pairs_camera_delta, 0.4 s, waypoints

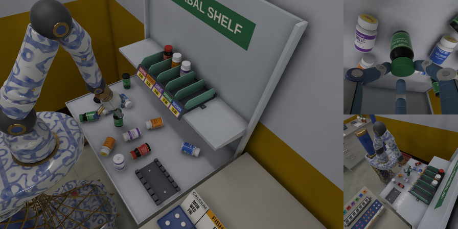R -247 -22 1138, 15 37 92, -43 -81 40, 37, tips 0 -26 147, 28 17 148, -18 11 147. Base. Camera 1728, 5 -65 -76

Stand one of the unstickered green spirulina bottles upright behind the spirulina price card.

position x=+98 y=-64 z=-91 rotation rx=+4.7 ry=+7.8 rz=+4.4 grip=-15 thumb thumb_x=+0 thumb_y=+3 thumb_z=-1 index index_x=-4 index_y=-5 index_z=-1 middle middle_x=+0 middle_y=+0 middle_z=+0 | base forward=+0 left=+0 turn_left=+0.0
